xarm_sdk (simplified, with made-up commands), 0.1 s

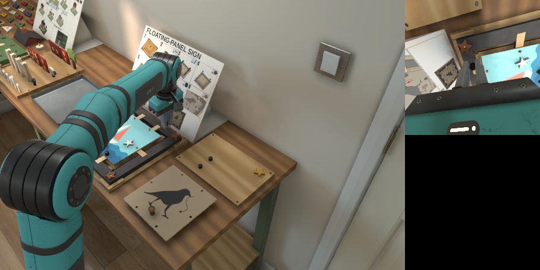R 634 -457 887, 6 3 -100, -35 94 0, 13. Base. Camera -246 -197 1642, 68 -31 -67, -41 -91 0
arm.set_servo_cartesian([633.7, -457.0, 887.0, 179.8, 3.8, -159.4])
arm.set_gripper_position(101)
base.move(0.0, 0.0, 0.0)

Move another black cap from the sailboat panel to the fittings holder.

arm.set_servo_cartesian([568.7, -498.4, 886.5, 179.8, 1.7, -159.4])
arm.set_gripper_position(0)
base.move(0.1, 0.1, 0.0)
